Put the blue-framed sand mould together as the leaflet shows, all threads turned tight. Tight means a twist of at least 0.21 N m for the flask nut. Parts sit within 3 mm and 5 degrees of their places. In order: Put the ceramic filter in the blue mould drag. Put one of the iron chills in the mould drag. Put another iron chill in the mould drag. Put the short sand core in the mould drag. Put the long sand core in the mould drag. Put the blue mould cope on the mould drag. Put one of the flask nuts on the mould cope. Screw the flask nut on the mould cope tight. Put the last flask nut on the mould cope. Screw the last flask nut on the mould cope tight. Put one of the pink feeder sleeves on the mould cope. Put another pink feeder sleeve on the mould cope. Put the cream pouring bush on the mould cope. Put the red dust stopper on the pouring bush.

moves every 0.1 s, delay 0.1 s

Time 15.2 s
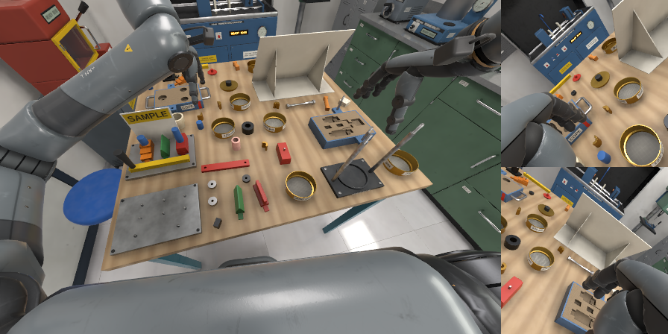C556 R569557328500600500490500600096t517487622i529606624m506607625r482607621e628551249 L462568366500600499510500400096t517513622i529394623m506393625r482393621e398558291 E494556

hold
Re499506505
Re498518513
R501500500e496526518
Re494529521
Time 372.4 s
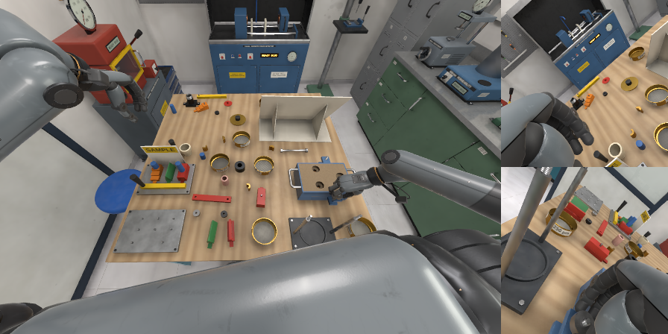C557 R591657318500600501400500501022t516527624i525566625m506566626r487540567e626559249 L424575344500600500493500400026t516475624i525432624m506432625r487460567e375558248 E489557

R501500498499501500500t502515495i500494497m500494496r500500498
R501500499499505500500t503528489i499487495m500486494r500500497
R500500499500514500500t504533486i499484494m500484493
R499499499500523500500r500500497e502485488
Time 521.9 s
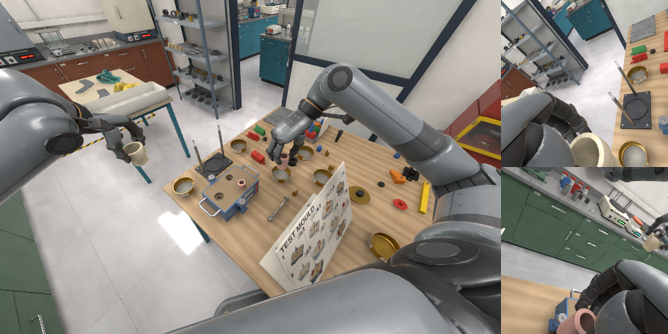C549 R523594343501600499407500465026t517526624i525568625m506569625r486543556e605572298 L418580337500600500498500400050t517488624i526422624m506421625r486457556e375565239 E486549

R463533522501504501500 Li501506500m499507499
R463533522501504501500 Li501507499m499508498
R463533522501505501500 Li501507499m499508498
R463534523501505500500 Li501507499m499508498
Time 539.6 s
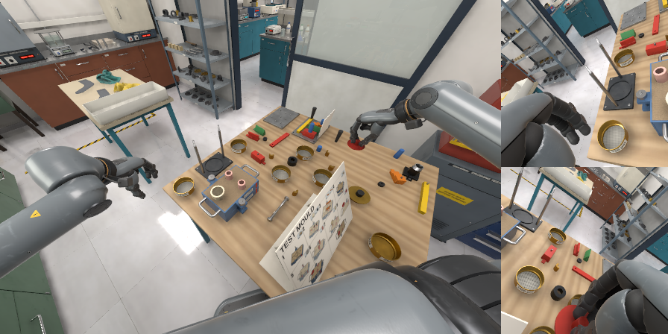C549 R590595365500600500433500574006t517535624i525559625m506557625r487542557e624552263 L420606326500600500499500400057t517490624i527416625m506417625r487460567e375571223 E486549

R445500500500475501500
R446500497500475501500
R446500495500476501500
R446500494500476501500
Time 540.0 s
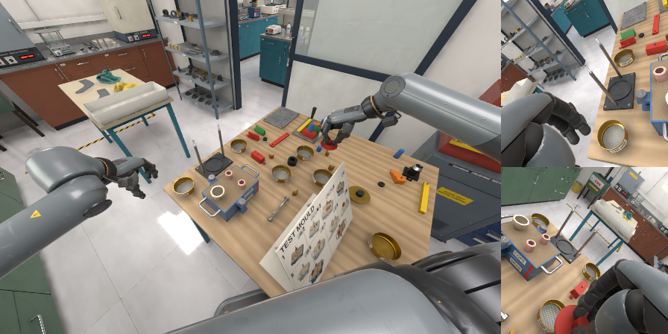C549 R567595365500600500410500544006t517535624i525559625m506557625r487542557e621548276 L420606326500600500499500400057t517490624i527416625m506417625r487460567e375571223 E486549

R446500492500477500500
R446500490500477500500
R446500489500478501500
R446499489500478501500 L500500500
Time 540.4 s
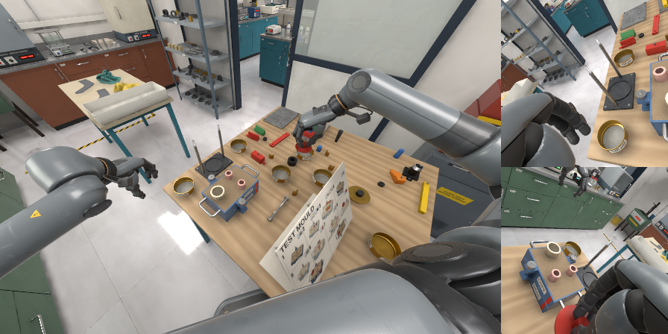C549 R546595362501600500401501514006t517535624i525559625m506557625r487542557e616557287 L420606326500600500499500400057t517490624i527416625m506417625r487460567e375571223 E486549

R447499489500478500500
R447500488501478500500
R447500488500478501500
R446499488500477501500
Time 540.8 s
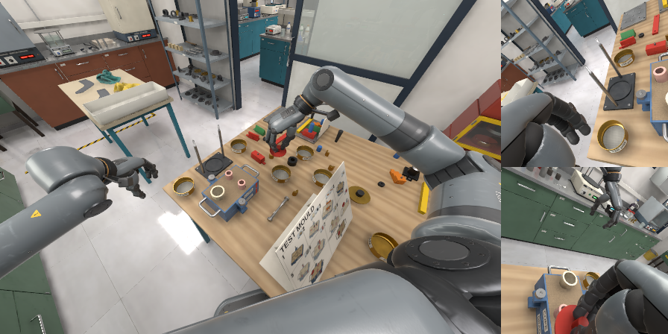C549 R519595356501600500403501476006t517535624i525559625m506557625r487542557e600568305 L420606326500600500499500400057t517490624i527416625m506417625r487460567e375571223 E486549

R446499489500478501500
R446500489500478501500
R447500489500478500500
R447503488501478500500e449498522
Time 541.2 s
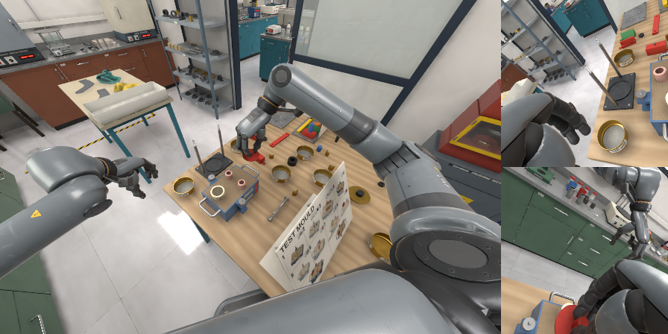C549 R498595352500600499414500448006t517535624i525559625m506557625r487542557e585570315 L420606326500600500499500400057t517490624i527416625m506417625r487460567e375571223 E486549

R447507488501478501500e449497517
R452518490500480501500
R459529491500483501500
R473541494500489501500
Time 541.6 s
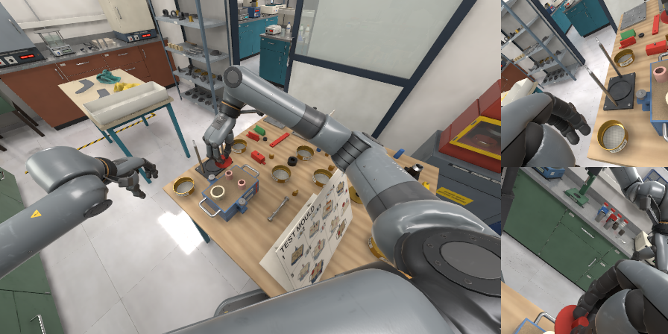C549 R474601347500600499438500421006t517535624i525559625m506557625r487542557e557571323 L420606326500600500499500400057t517490624i527416625m506417625r487460567e375571223 E486549

R485549497500494501500
R495553499
R500550500
R501540500
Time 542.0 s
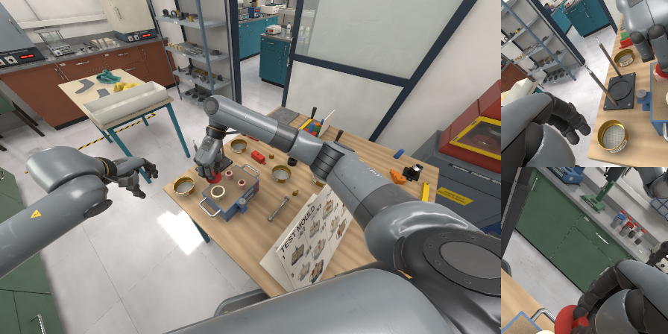C549 R468622345500600499445499416006t517535624i525559625m506557625r487542557e552579320 L420606326500600500499500400057t517490624i527416625m506417625r487460567e375571223 E486549

R500528499
R500515499
R500504500
hold
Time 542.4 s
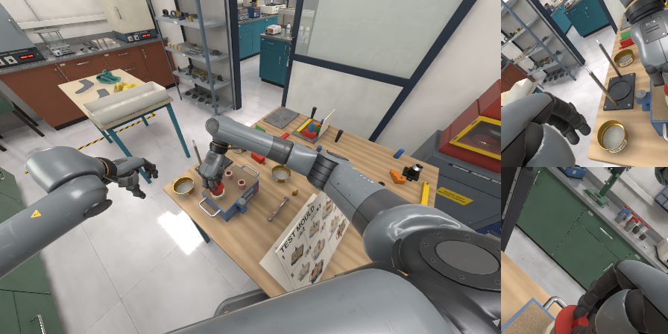C549 R468633345500600499445499416006t517535624i525559625m506557625r487542557e551582319 L420606326500600500499500400057t517490624i527416625m506417625r487460567e375571223 E486549

hold
hold
hold
R501502501
R502505502 L500500500
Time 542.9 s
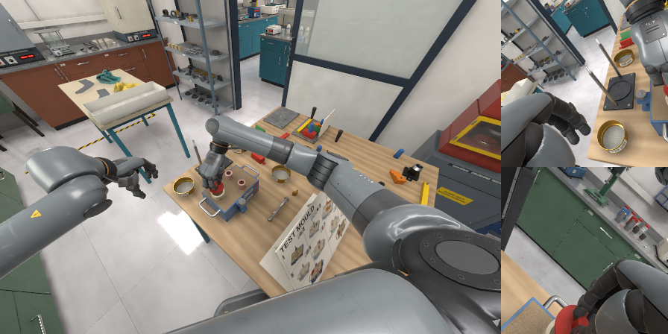C549 R468633345499600500445499416006t517535624i525559625m506557625r487542557e551582319 L420606326500600500499500400057t517490624i527416625m506417625r487460567e375571223 E486549

R502506502
R502506502501500499500e501498501
R502506502
R502505502
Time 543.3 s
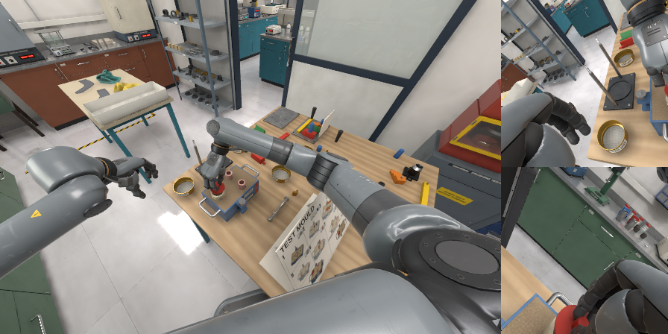C549 R468635346500600500445500416006t517535624i525559625m506557625r487542557e551582319 L420606326500600500499500400057t517490624i527416625m506417625r487460567e375571223 E486549

R499506501
R497507499
R497505498
R497504499
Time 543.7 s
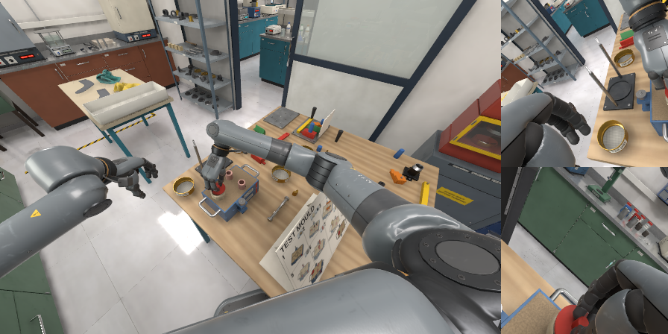C549 R468638347500600500445501416006t517535624i525559625m506557625r487542557e550583318 L420606326500600500499500400057t517490624i527416625m506417625r487460567e375571223 E486549

R497504499
R498504499
R500503499
R501502500
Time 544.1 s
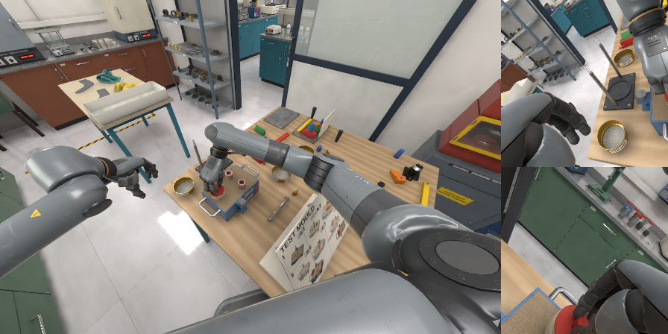C549 R467640346501600500445501416006t517535624i525559625m506557625r487542557e549583318 L420606326500600500499500400057t517490624i527416625m506417625r487460567e375571223 E486549

hold
hold
R501505500
R501508500
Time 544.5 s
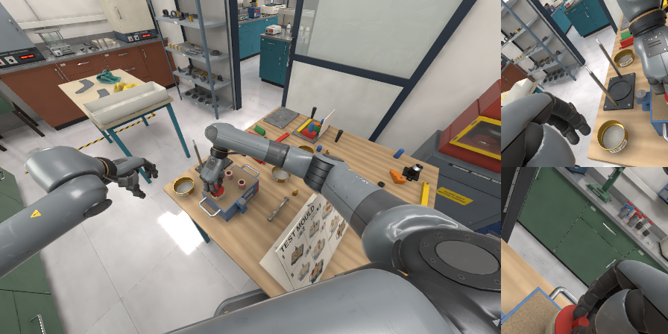C549 R467640346500600501445501416006t517535624i525558625m506557625r487542557e549583318 L420606326500600500499500400057t517490624i527416625m506417625r487460567e375571223 E486549

R501511500
R501512500t503516495i499491497m500494498
R501513500
R501514500
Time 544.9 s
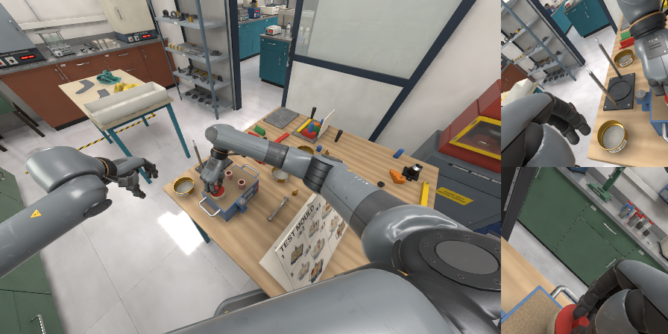C549 R467641347500600501445501416006t517535624i525558625m506557624r487542557e548584318 L420606326500600501499501400057t517490624i527416625m506417625r487460567e375571224 E486549

R501514500t502515494m500493496
R501516500
R501517500
R501518501
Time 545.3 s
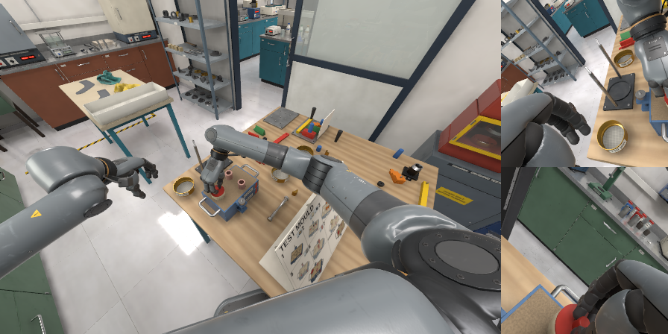C549 R466642347500600501445501416006t517534623i524557624m506556624r487542557e547584319 L420606327500600501499501400057t517490624i527416625m506417625r487460567e374571224 E486549

hold
hold
R502513501
R502508501t501512497i500494498m500495498
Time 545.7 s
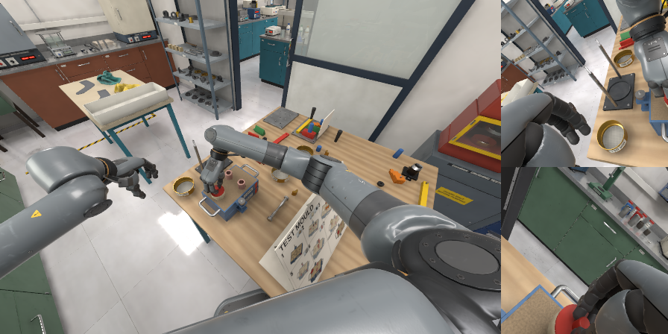C549 R467642347500600501445501416006t517534623i524557624m506556623r487542557e547584319 L420606327500600501499501400057t517490624i527416625m506417625r487460567e374571224 E486549

R502504501t500504499i500498499m500498499
R502500501t500499500i500501500m500501500
R501499501t500498500i500501500m500501500
R501498500t500498500i500501500m500502500
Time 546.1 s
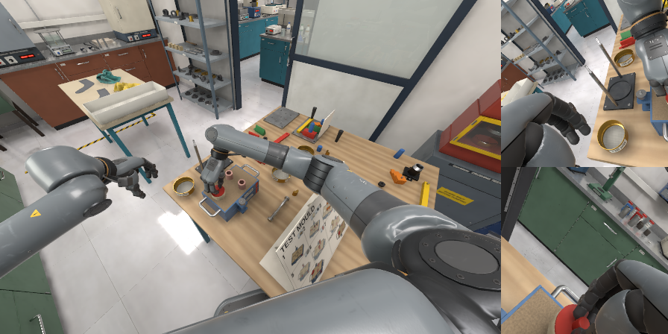C549 R467641346501600500445501416010t516532623i525559624m506557624r487542557e549584318 L420606326500600500499500400057t517490624i527416625m506417625r487460567e375571223 E486549

R500497500t500498500i500502500m500502500
R500496500t500495500i501507500m500508500r500499501
Rt500493500i501509500m500510500r500499505
Rt500495500r500499505
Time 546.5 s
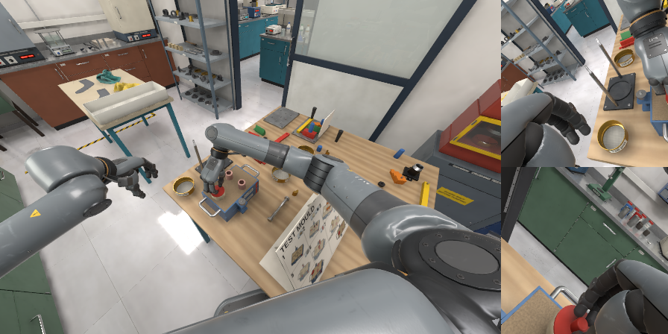C549 R467640346500600500445501416021t516527623i525565624m506565624r487541558e549584318 L420606326500600500499500400057t517490624i527416625m506417625r487460567e375571223 E486549

Rr500499506
Rr500499505
R500498500
R500489499r500500502
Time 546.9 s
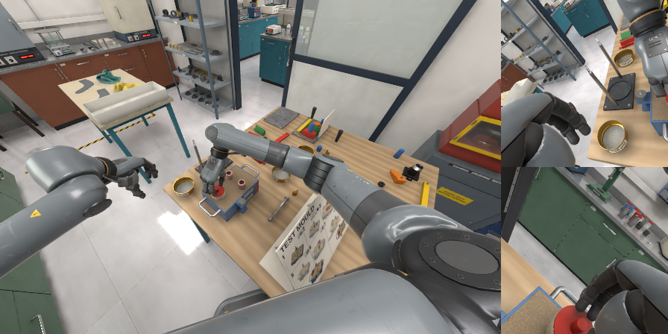C549 R467640346500600500445501416028t516525623i526569624m506569624r487540565e549583318 L420606326500600500499500400057t517490624i527416625m506417625r487460567e375571223 E486549

R501477499r500500501
R502463500500501500500r500500501
R503453500500503500500e511483508 L501501501t500497500i500503500m500503500
R510451501500510500500e522484506 L506505507t500495500i500505500m500506500
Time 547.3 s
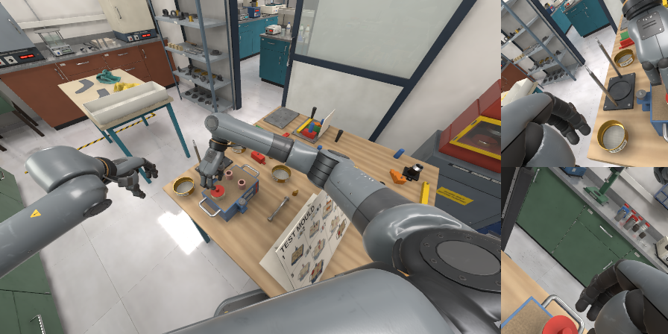C549 R468625346500600501443501418028t516524623i526569624m506569624r487540566e552579320 L420606326500600500499500400056t517490624i527417625m506417625r487460567e375571223 E486549

R517453502500517500500e533488502 L512510515
R524464503499524500500 L521515525500499500500t500496500i500505500m500505500
R529475503499528500500 L527520533t500501500i500501500m500501499
R530485504499529500500 L531523537t500496500i500502500m500503499r500500499
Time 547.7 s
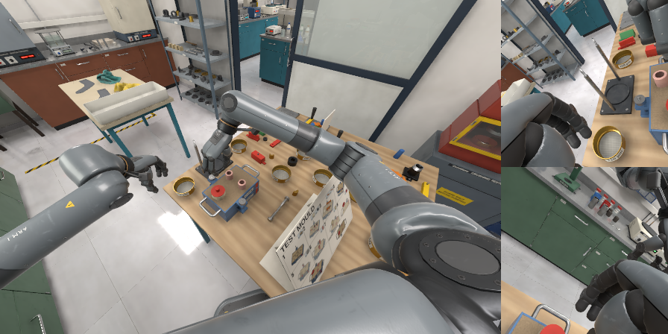C549 R476610347500600501423501437028t516524623i526569624m506569624r487540567e564576321 L427612335500600500500500400046t517485624i526422625m506423625r487460567e377577232 E486549

R529491503499529500500 L531524537500499500500t500499500i500502500m500501500r500500501
R529495502499529500500 L531525537t500497500m500502500r500501500
R528498502500530500500 L530525537501499500500t500491499i500505500m500504500r500500498
R528499503500530500500 L531524538501499500500t500499500i500501500m500499500r500500499
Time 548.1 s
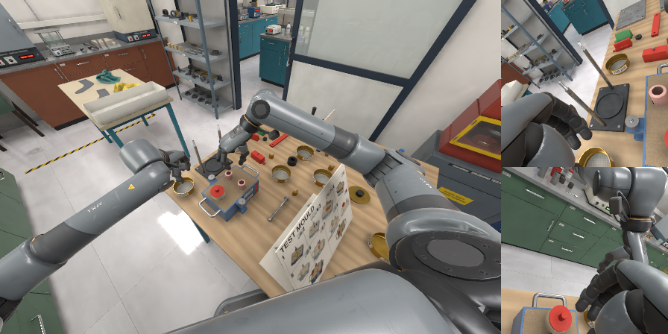C549 R490606349500600501402500482028t516524623i526569624m506569624r487540567e588576311 L442624353500600499501499400040t517481624i526425625m506426624r487460566e390589254 E486549

R529500503500529500500 L531524537i500499500r500500501
R529501503499529500500 L530526536501498499500i500498500
R529501503499530500500 L526527532r500500501
R528500503500530500500 L516527520
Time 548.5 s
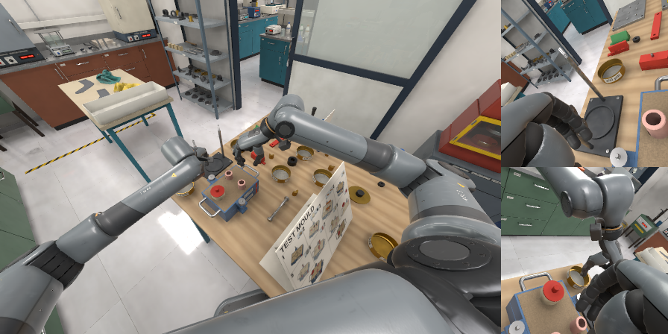C549 R502606350500600500404500527028t516524623i526569624m506569624r487540567e602573300 L455635368500600499502499400042t517482624i526424625m506424625r487460567e404594268 E486549

R528500502500530500500 L505524508501500500500e509504504
R527500501500529500500 L499514501
R527500502500529499500 L498504500
R527500503500529499500 L499501500
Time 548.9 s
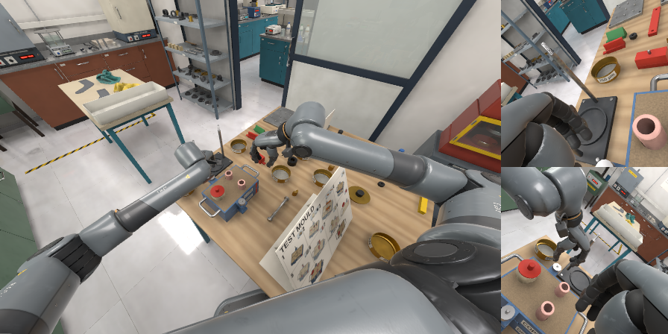C549 R515606351500600501424500565028t516524623i526569624m506569624r487540567e611570291 L457641370500600500502500400042t517482624i526424625m506424625r487460567e407595270 E486549

R526500503500527500500
R521501503500521500500
R514501502499515500500
R506500501500508500500
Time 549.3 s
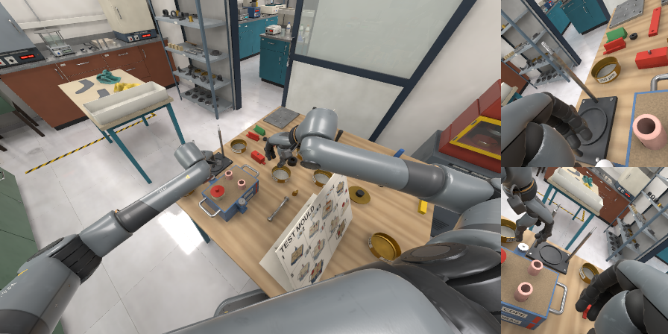C549 R524606352500600501450499586028t516524623i526569624m506569624r487540567e614568285 L457641370500600500502500400042t517482624i526424625m506424625r487460567e407595269 E486549

hold
R500500499
hold
L500501499t500497500i500503500m500503500
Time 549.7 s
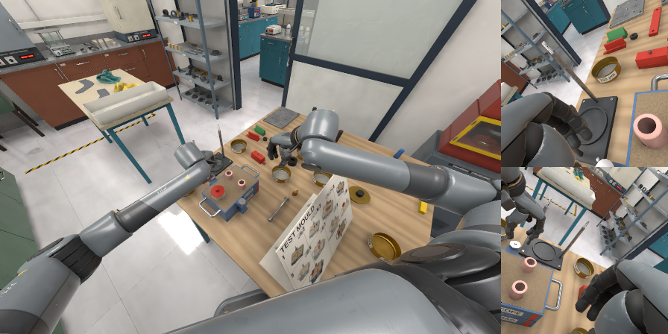C549 R525606352500600501451499587028t516524623i526569624m506569624r487540567e615568285 L457641370500600500502500400042t517482624i526424625m506424625r487460567e407595269 E486549

L500507497t500496500i500501500m500501500
L499513496t500491498i500504499m500504499r500500498
L499517496t500498500i500501500m500501500r500499500
L500519497t500495499i500503499m500503499r500500499
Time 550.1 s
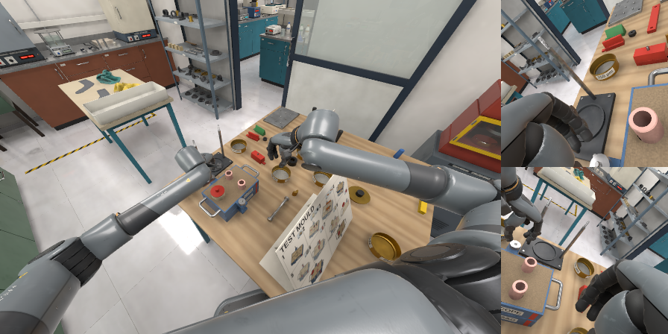C549 R524606352500600501451499587028t516524623i526569624m506569624r487540567e615568285 L457645369500600500502500400033t517476623i526427624m506427624r487460566e407596268 E486549

L501517498t500504501i500500501m500500501r500500501
L500514499
L500508499
L500503500
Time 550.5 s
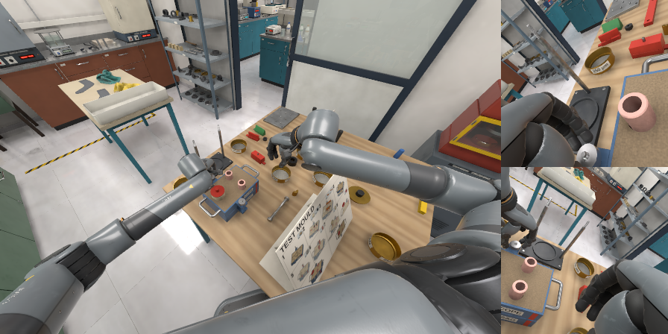C549 R524606352500600501451499587028t516524623i526569624m506569624r487540567e615568285 L457652368500600500502500400035t517479624i526427625m506427625r487460567e408598267 E486549

hold
hold
L499500500
L499500501t500496500i500505500m500504500
Lt500491500i499510500m500509500
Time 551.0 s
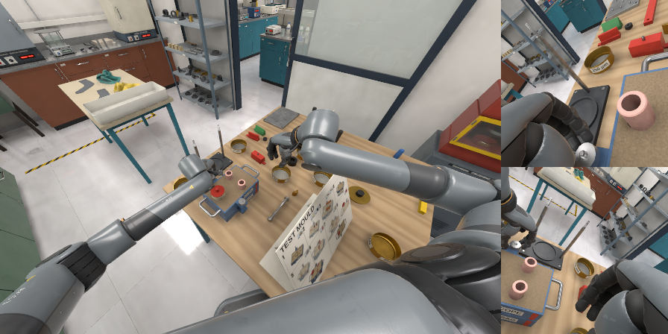C549 R524606352500600501451499587028t516524623i526569624m506569624r487540567e615568285 L457652369500600500502500400036t517479624i526428625m506427625r487460567e409599267 E486549

Lt500487500i499512500m500513500
Li499507500m500506500
Lt500498499i500505499m500502499
Lt502485495i499511496m500507496r500500498
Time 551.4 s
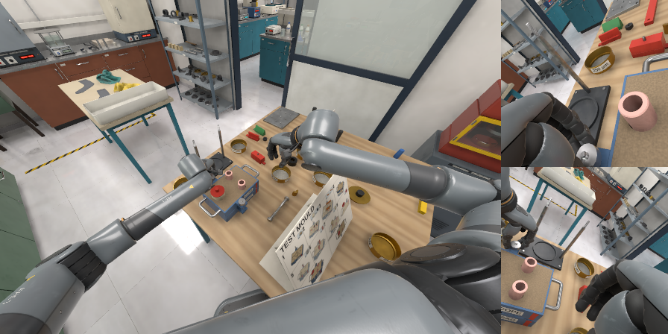C549 R524606352500600501451499587028t516524623i526569624m506569624r487540567e615568285 L456652369500600500502500400023t516474625i525434626m506435626r487460567e409599267 E486549

Lt503473490i499517494m500513494r500500497
Lt504466486i498520493m500516493
L500500499500501500500t504464484i498520492m500517492r500500497
L499499500500503500500t504464484i498521492r500500497
L499499500500505500500r500500497
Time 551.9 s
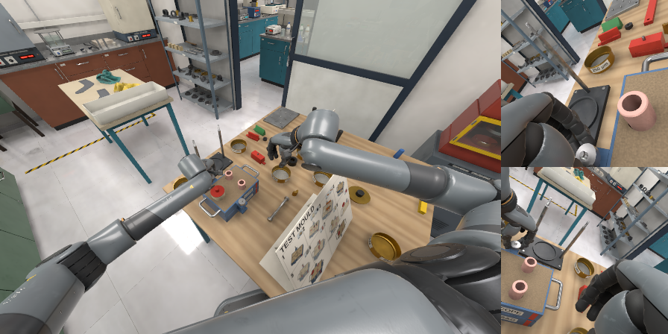C549 R524606352500600501451499587028t516524623i526569624m506569624r487540567e615568285 L457652369500600500501500400020t517472623i525436625m506436625r487460563e408598267 E486549

L499499500500514501500r500500497
L500499500500523500500
L500499500500528500500t502466485r500499497
L500499500500530500500t501467486i498521492m500514493
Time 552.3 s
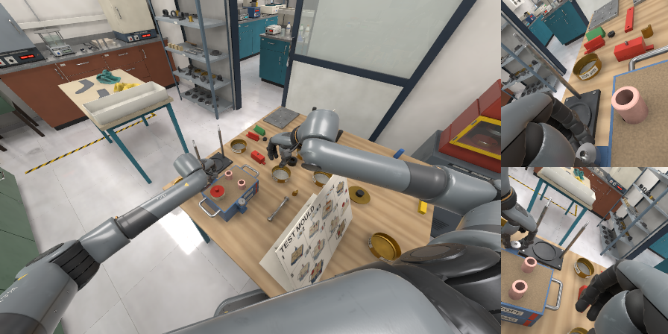C549 R524606352500600501451499587028t516524623i526569624m506569624r487540567e615568285 L456652369500600500483500402020t519472623i525435625m506437624r487460560e405596267 E486549

L502499499500530500500
L502498498500528500500t502470488i498523492m500510495r500499499
L503498498500519500500m500509496e495484509
L504498498t500471488i498525491m500508496r500499499
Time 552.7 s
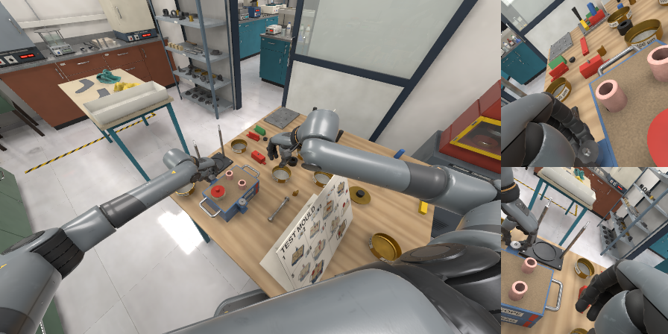C549 R525606352500600501451499587028t516524623i526569624m506569624r487540567e615568284 L456653369500600500441500419017t520471623i525432626m506441623r487458557e401586271 E486549

Lt499471488m500506497r500499499
Lt498471488
Lt498478492i498519494m500504498
Lt499492498i499507498m500502499
Lt500501500i500499500m500499500
